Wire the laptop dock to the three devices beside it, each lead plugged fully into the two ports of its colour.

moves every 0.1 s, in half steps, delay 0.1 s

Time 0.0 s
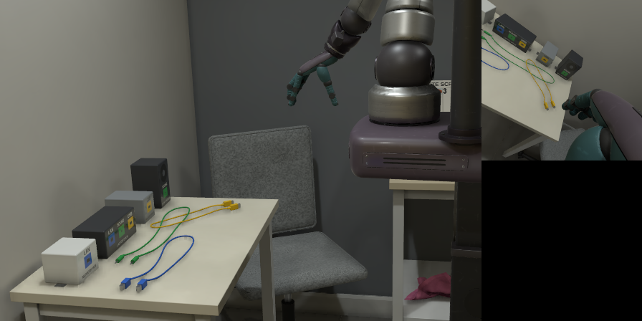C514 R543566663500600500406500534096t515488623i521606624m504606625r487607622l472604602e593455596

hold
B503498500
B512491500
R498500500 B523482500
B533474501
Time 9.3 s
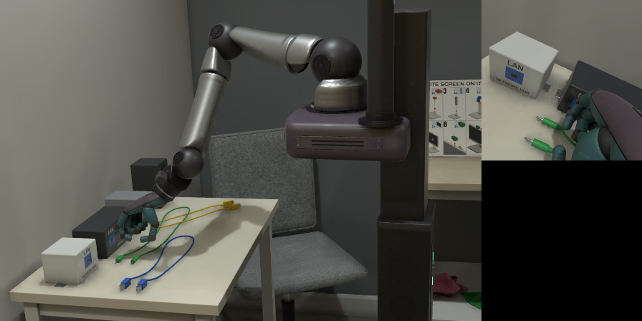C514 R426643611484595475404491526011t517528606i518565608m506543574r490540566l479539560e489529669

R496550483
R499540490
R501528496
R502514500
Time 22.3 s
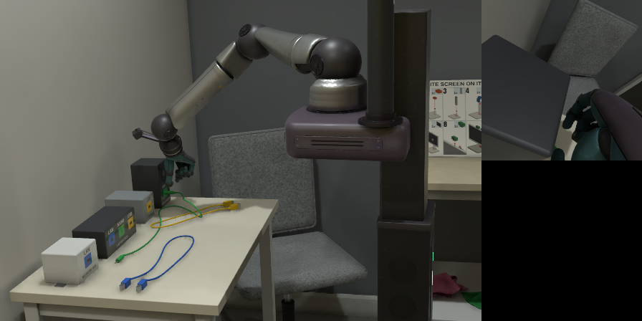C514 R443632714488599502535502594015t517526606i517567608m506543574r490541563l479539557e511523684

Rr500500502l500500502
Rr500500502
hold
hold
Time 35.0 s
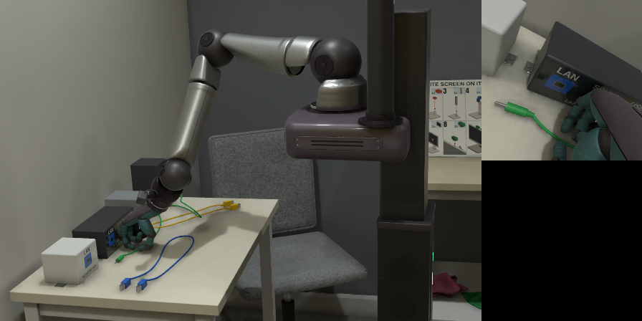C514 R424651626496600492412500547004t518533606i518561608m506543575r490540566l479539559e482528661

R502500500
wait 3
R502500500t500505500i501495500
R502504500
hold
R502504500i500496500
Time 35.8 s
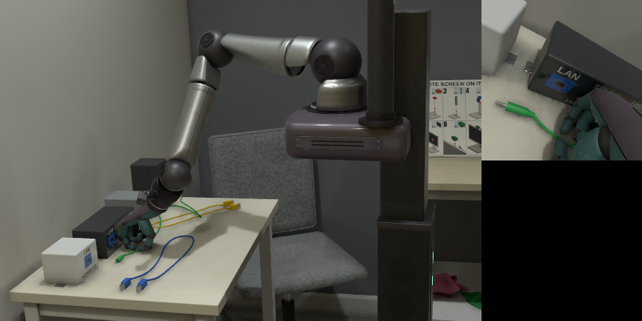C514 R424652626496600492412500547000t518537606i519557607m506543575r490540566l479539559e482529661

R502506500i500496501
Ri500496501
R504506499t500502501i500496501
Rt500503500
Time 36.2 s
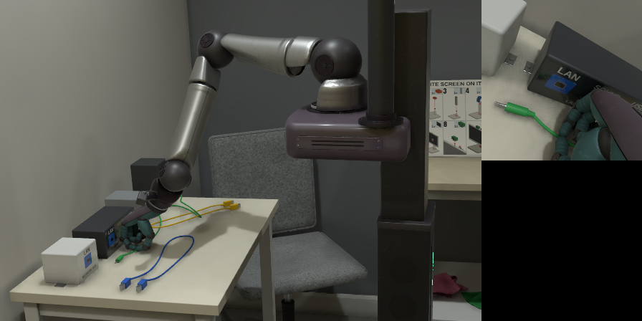C514 R424652626495600492412500547000t518538606i519553608m507543574r490540566l479539559e482529661

Ri501496500
Rt501504497i501495497m500500499r500500499
Rt502515490i503486490m500500497r500500497l500500498
Rt504524482i505478482l501500497
R506506499502500500500t504526480i506477480m500500497r500500497
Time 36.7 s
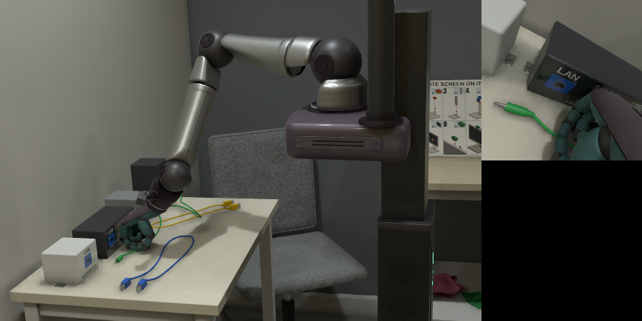C514 R424652626495600492412500547000t518539605i519552607m507543573r490540564l478539558e482529661

Rm500500497r500500497l501501498
Rm500500497r500500497l501501498
Rm500500497r500500497l500500498
Rm500500497r500500497l500500498
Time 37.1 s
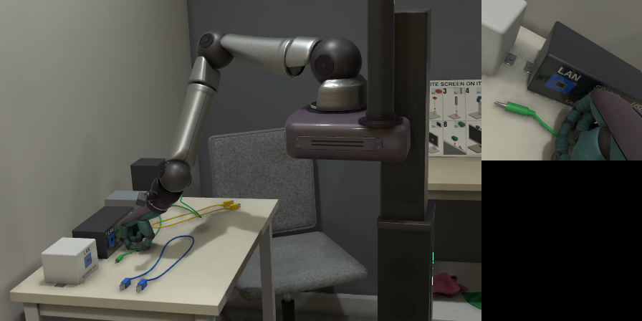C514 R424652626495600493412499547000t518540605i519552607m507543569r490540561l479540555e482529661

R504508499t504525480m500500497l500500498
Rm500500497r500501497l500501498
Rm500500497l500501498
Rm500501498
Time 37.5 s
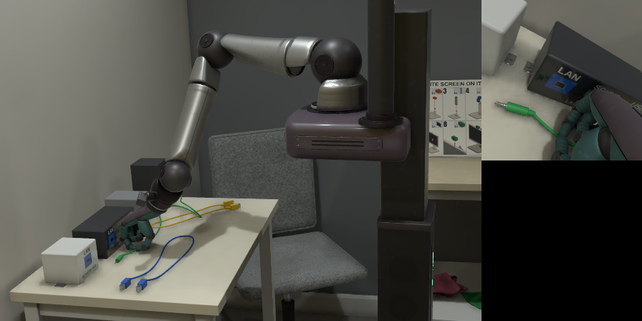C514 R424652626495600493412499547000t518540605i519552607m507543565r490540558l479540552e482529661

R506506499m500501498r499501499l500501499
R507506502
R511506510500502498500m500501499r500502499
R515508519
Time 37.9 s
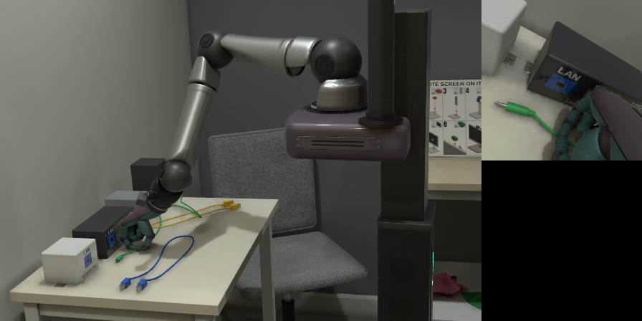C514 R424652626495600493412499547000t518540605i519552607m507544563r490541557l478542551e482529661

R520508530500506498500
R522508538500508500500
R523510542500508500500
R525510543500508500500
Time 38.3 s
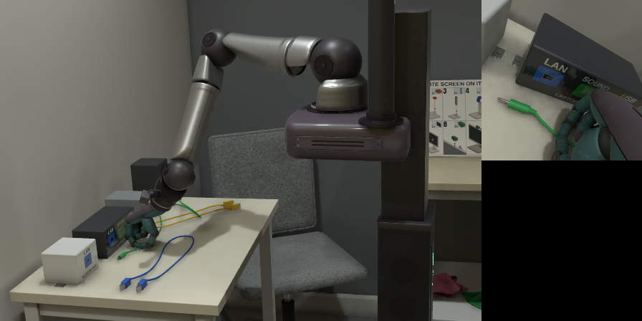C514 R427652631495600493413499550000t518540605i519552607m507545563r490543556l478542551e484528663

R525510541500510498500
R527510541500510498500
R527510541500510498500
R529510542500510498500
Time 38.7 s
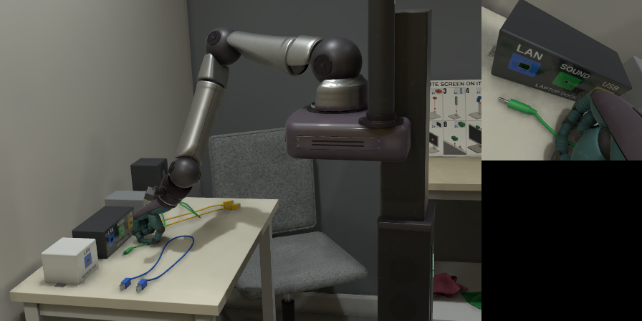C514 R430652638494600493416499555000t518540605i519552607m507545563r490543556l478542551e488527668

R529510542500510498500
R529510540500510498500
R531510540500510498500
R530512538500508498500
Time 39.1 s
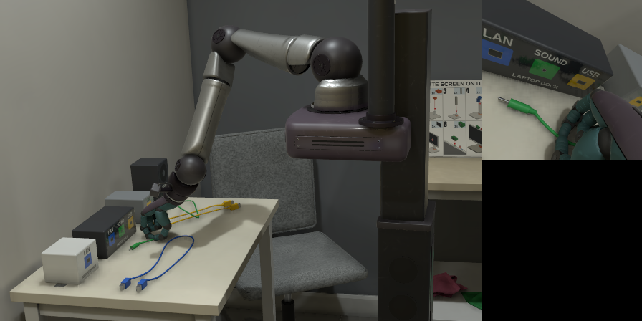C514 R435652645494600493420500560000t518540605i519552607m507545563r490543556l478542551e491526671

R530510538501508498500
R527510532
R521510526
R515510517500502500500
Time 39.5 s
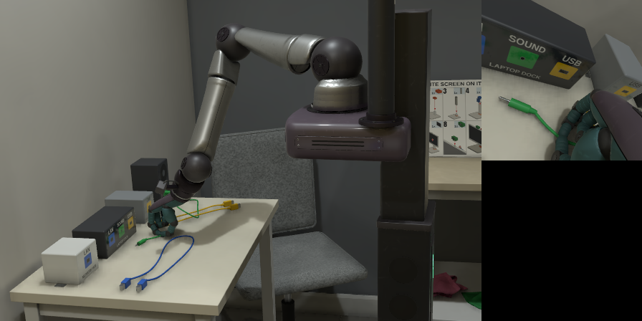C514 R438652650494600493422499562000t518540605i519552607m507545563r490543556l478542551e494526674

R511510510
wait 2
R504504501t504525481i506477481
R507506502t503518489i504485488m500500502r499499502l500499501
R507504502t500501497i500501497m500499505r500499504l500499503
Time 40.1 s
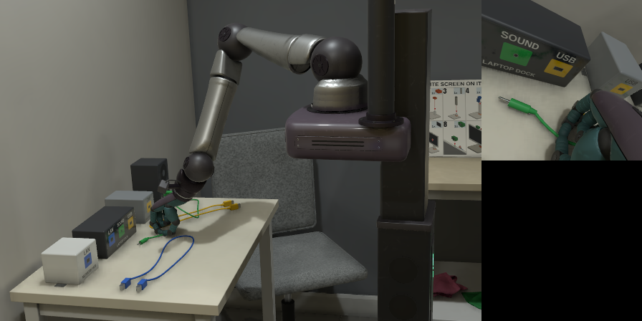C514 R439652651494600494422499562000t518540605i519552607m507545563r490543556l478542551e495526674

R509498502t499489501i498513501m500497508r500498508l501497506
R506480499t499486501i498515501m499499508l501498507
R503456487t499485503i498516502
R504430458501496504500t500493501i499507501m500501504r500500502
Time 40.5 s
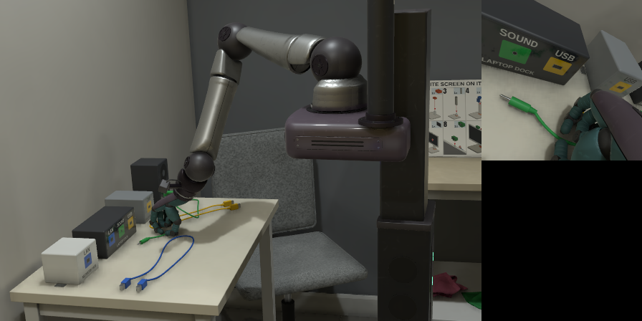C514 R440651651494600493422500563006t517532606i518562607m507543570r490540563l479539557e495525674

R506416424501490506500t500499500i500501500r500500502e495442481
R508420395502484510500i500498500
R511436380503480514500i500498500
R512454369504478516500t500501500
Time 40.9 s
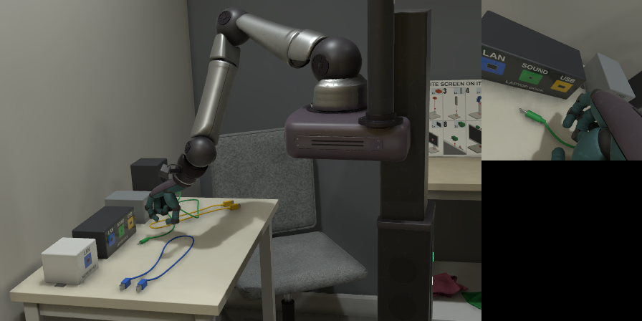C514 R440637640491599494419496559015t517526606i517568608m507544574r490540566l479539559e494515671

R511464365504478517500e455520460
R511476363502476518500
R513484363501476518500
R513494363501474520500
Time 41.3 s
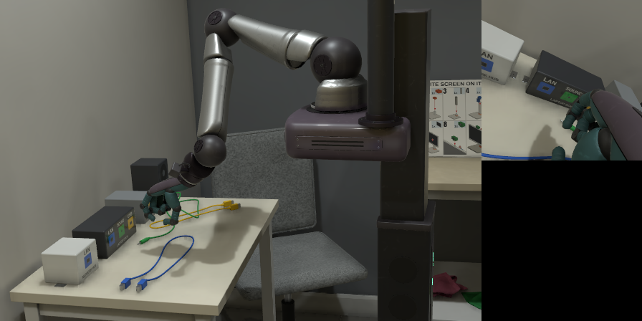C514 R441630612480598494412485545014t517527606i517567608m507544574r490540566l479539559e484518661

R513504365501474520500e441568430
R513518373499474521500
R511528388497476519500
R508534419498482515500
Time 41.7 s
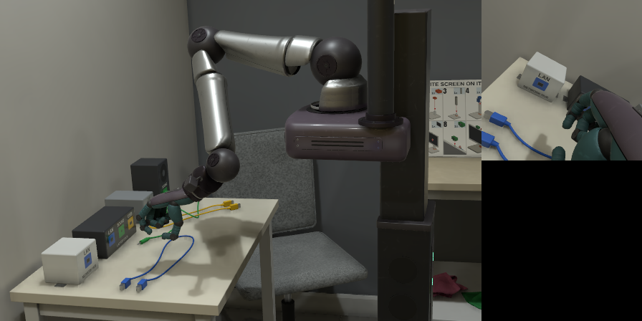C514 R443631588469595491408473530014t517527606i517567608m507544574r490540566l479539559e473531648

R507532453498488509500
R506522482499494504500
hold
hold
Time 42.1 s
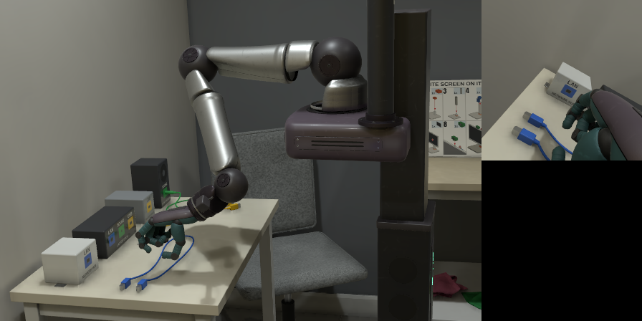C514 R443636579465593488408469524014t517527606i517567608m507544574r490540566l479539559e471537643

hold
hold
hold
R501498504
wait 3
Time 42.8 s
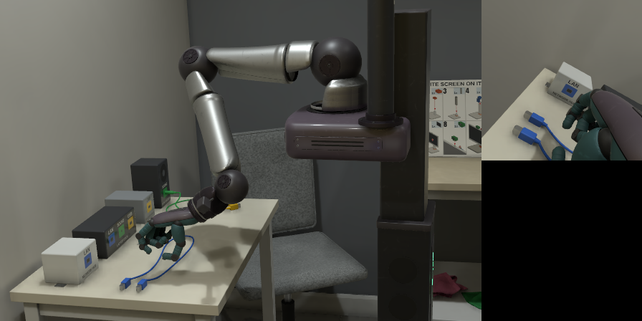C514 R443636579465593487408469523014t517527606i517567608m507544574r490540566l479539559e471537643

Rt501502505i503493502m499495502r500493500l502496502
Rt501522504i504491503m499499507
Rt502525501i503497504m499505512r500494501l502496502
Rt502527497i501503504m499506513
Rt502517498i500506505m499507512l501499501
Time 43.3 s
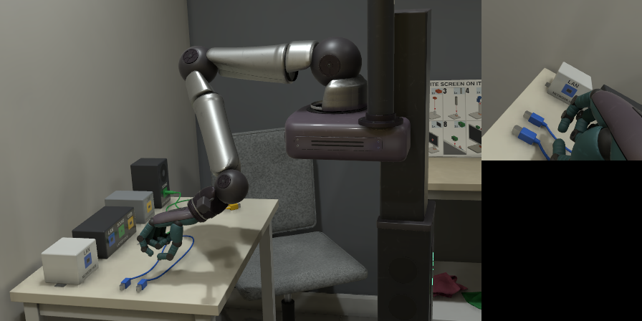C514 R443636579465593487408469523000t518547610i521561612m506544584r491533567l480534561e471537643

Rt501509501i500505505m500509512
Rt501504503i500504504m500510511
Rt500501504i500504504m500511511
Rt500499504i500504504m499513510
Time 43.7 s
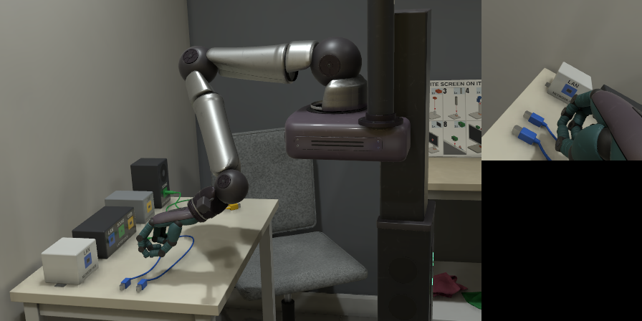C514 R443636579465593487408469523000t519557612i521569618m505553597r491533568l480533562e471537643

Rt499498503i500505503m499512509
Rt499497503i500506503m500510507
Rt499497503i500506503m500506506
Rt499497503i500506503m500505506
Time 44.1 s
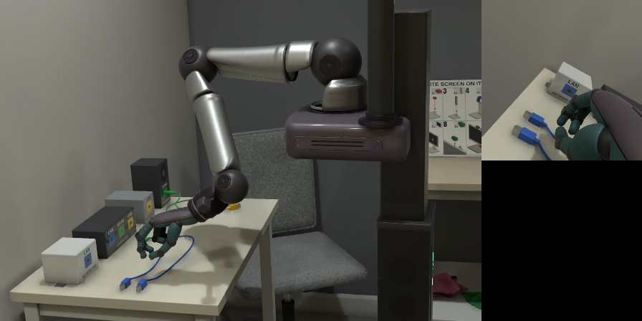C514 R443636579465593487408469523001t518556616i521575622m504568610r491533568l480533562e471537643

R502500500i500506502m500504505
R499506490m500504505
R497514478500498502500m500505505
R492526467500496502500i500501500m500505505
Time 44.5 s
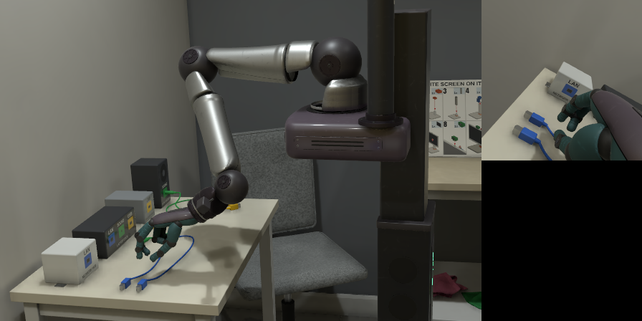C514 R443637578465593487408469523012t518552619i521583625m504575618r491533568l480533562e470538641

R491536463m500505504
R493542471m500505504
R497542480m500505504e497542480
R500534492
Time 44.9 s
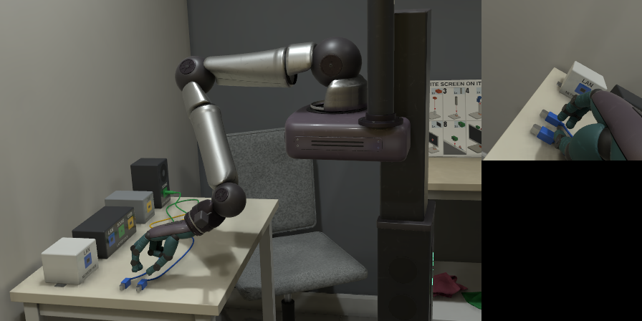C514 R441644572465593487408468522015t518552619i521584625m504581624r491533568l480533562e469545636

R501524498
hold
hold
hold
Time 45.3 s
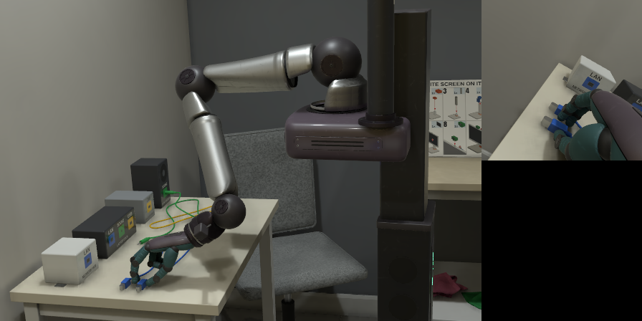C514 R441648571465593487408468522017t518552619i521584625m504584626r491533568l480533562e469548635

Rt501504498i500492500m500492500
Ri500486501m500485500
Rt501503498i500487501m500485500
Rt501504497i501487500m500488499
Rt501507495i500485499m500484497
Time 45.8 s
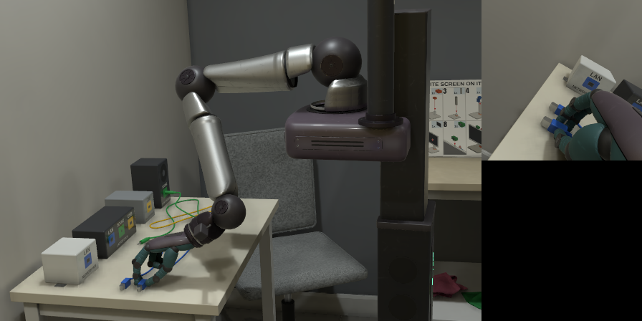C514 R441648571464593487408468522007t518553619i521576627m504574626r491533568l480533562e469548635

Rt501511492i500485498m500483496
Rt501516490m500482494
Rt501521487m501482493
Rt501525485m501483492
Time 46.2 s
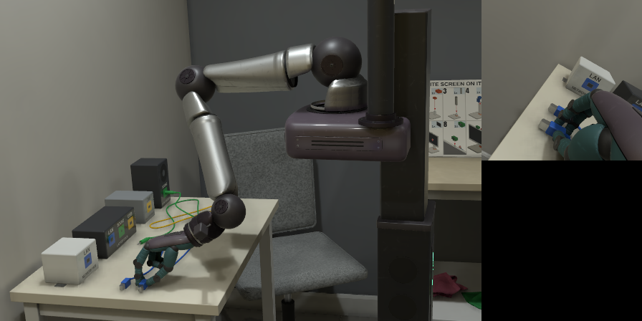C514 R441648572464592487408467522004t519551619i522572627m503568626r491533568l480533562e469548635

hold
hold
hold
R504490501
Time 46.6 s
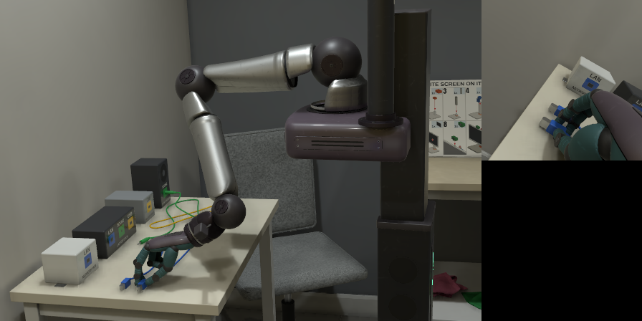C514 R441648571464592487408467522003t519553618i522574627m503568626r491533568l480533562e469548635

R503474503
R501448512500508500500
R502428524499516496500
R499424537494532483500e513444544
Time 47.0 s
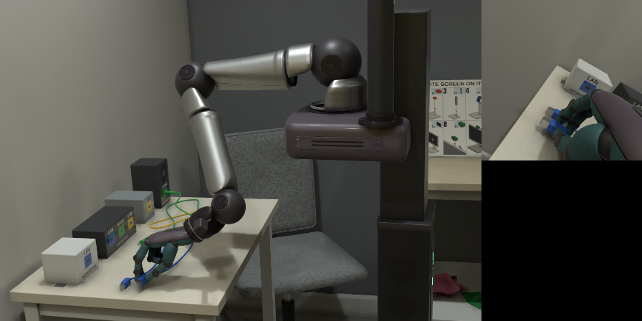C514 R441644572464593488408468523003t520553619i522574627m503568626r491533568l480533562e469545636

R496432549490544469500e522446561
R493448553484550461500
R494460557479552458500
R494472559475552457500
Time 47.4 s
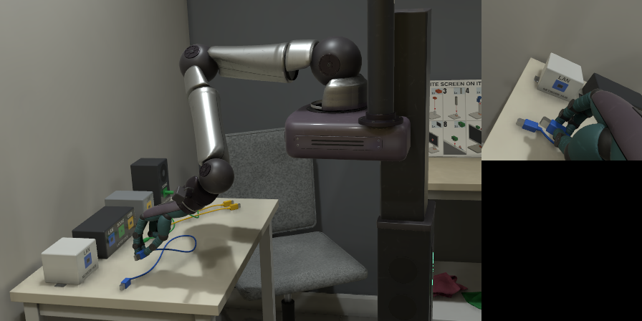C514 R440631581479597489414487550003t520553619i522574627m503568626r491533568l480533562e474533649

R494480559469552460500e545484573
R493486562466552463500e553498577
R493492562463552466500e560510582
R495498561457552470500
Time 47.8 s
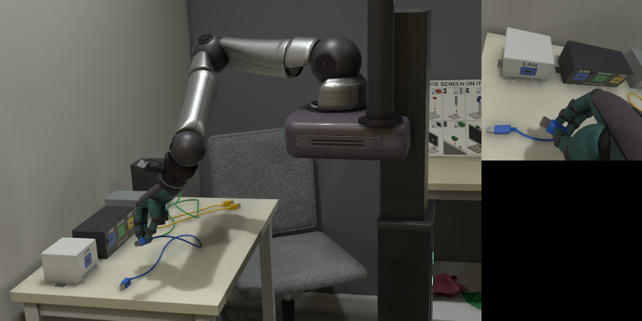C514 R440628590496597476433515572003t520553619i522574627m503568626r491533568l480533562e480531659

R495502561454552473500
R495506561453550477500e579538577
R495510561452550481500e587552573
R494514559450550488500
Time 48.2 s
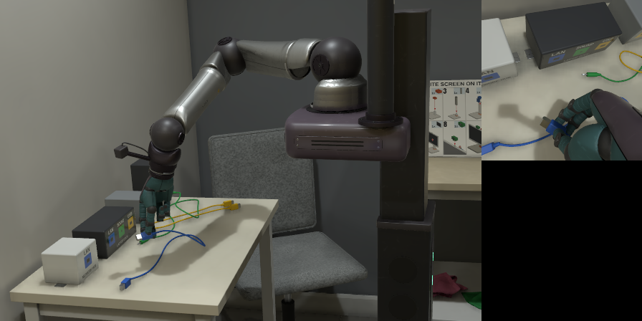C514 R438628600501587450464547581003t520553619i522574627m503568626r491533568l480533562e493536674

R494518557449552492500
R493522553448552499500
R491526548449550503500
R488530540452546508500
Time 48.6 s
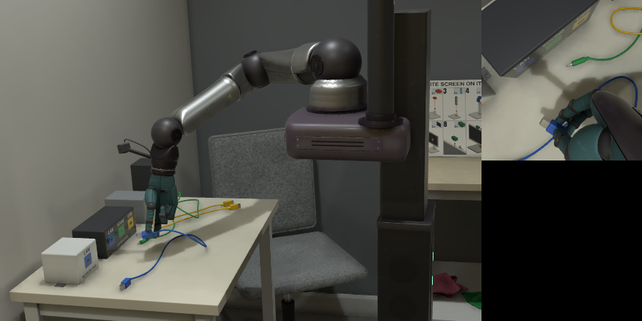C514 R436631611482564425495576565003t520553619i522574627m503568626r491533568l480533562e515551686

R488530532459540508500
R488526519471530507500
R492518510481520507500
R495510503
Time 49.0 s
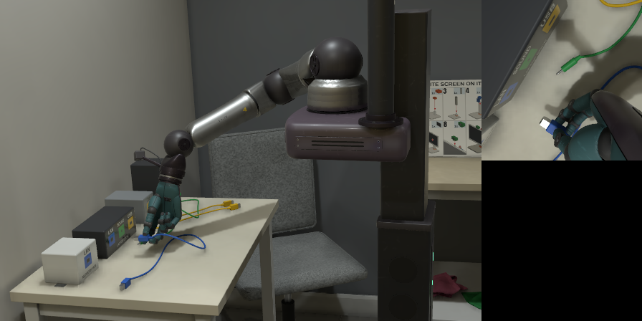C514 R433635616461543419504589545003t520553619i522574627m503568626r491533568l480533562e527562688

Re510516498
hold
hold
hold
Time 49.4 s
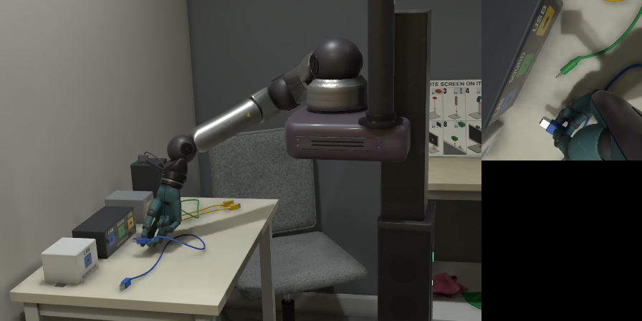C514 R432636617458541419504590543003t520553619i522574627m503568626r491533568l480533562e528564688

hold
hold
R501498498
R501498496
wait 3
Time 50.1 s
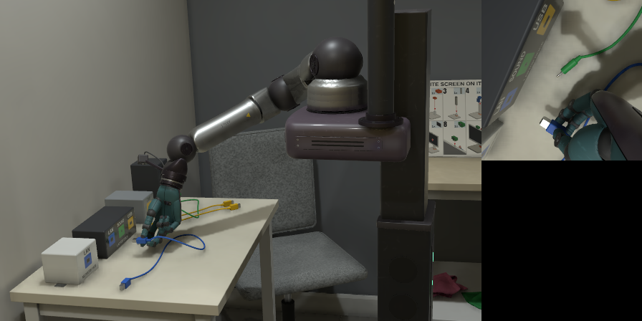C514 R432636616458541419504590543003t520553619i522574627m503568626r491533568l480533562e528564688

R486502503
R471504507500500502500
R453504510501500504500e464496488
R445502512501500506500e452478490
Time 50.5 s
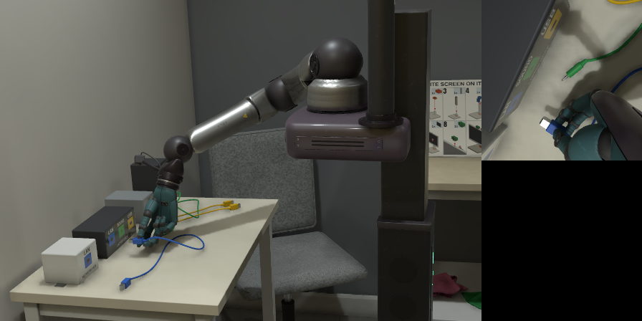C514 R427637617458540419503590543003t520553619i522574627m503568626r491533568l480533562e524564686

R452500512
R465500509
R483498504
hold
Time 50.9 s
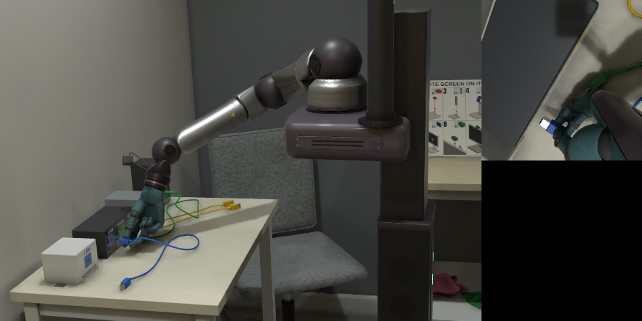C514 R420637619457540419501590544003t520553619i522574627m503568626r491533568l480533562e518561685

hold
hold
R498500500
R494500501
R492498502
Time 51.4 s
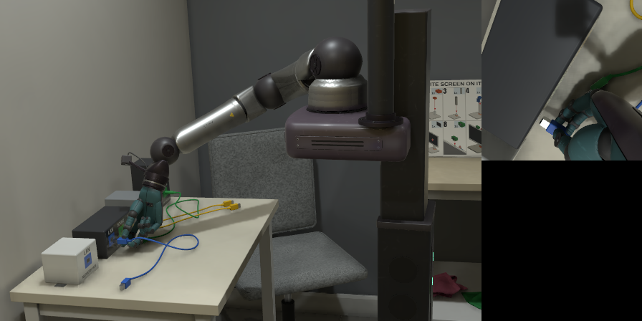C514 R419637619457540419501590544003t520553619i522574627m503568626r491533568l480533562e518561685

R491498504
R491498504
R490498502
R490498502t499506497m502499499
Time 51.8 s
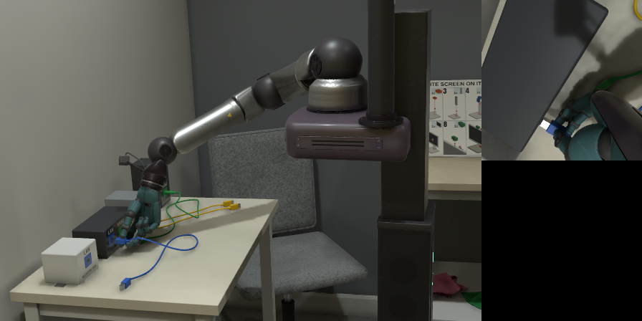C514 R418637620457540419502590544003t519553619i522574627m502568626r491533568l480533562e517562684

Rt500508495m504498499
Rt500511494m505497498
Rt501515491m505493497
Rt501518489m503489497
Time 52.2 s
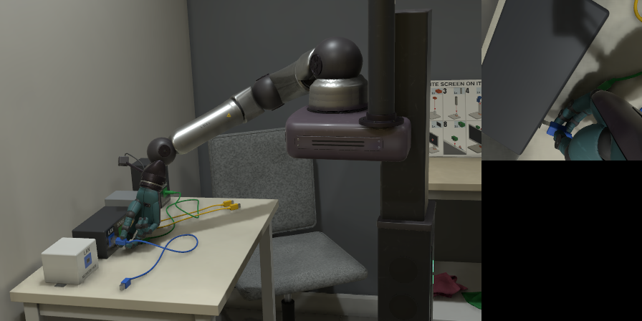C514 R418637620458541419502590544006t517552619i523573627m505572626r491533568l480533562e517562684

Rt503521488m501484496
hold
hold
R503492497t503504497
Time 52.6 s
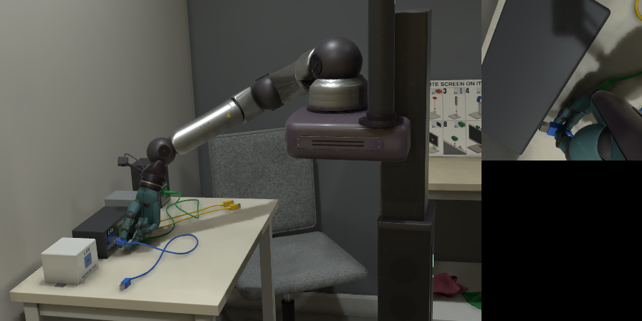C514 R418638620458541419503590544005t517554619i523574627m506573627r491533568l480533562e516562684

R513494495t504506496
R517494496t505509494
R517498496t503516490m500488496
Rt500522486
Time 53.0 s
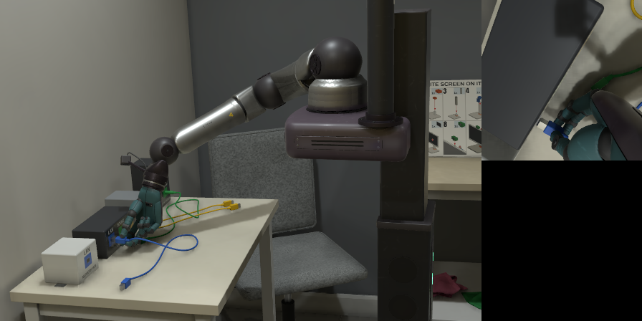C514 R420637619457540419502590544004t523550620i523571627m507566626r491533568l480533562e518561685

R508498498t497527483i499488497m500492497
hold
hold
hold
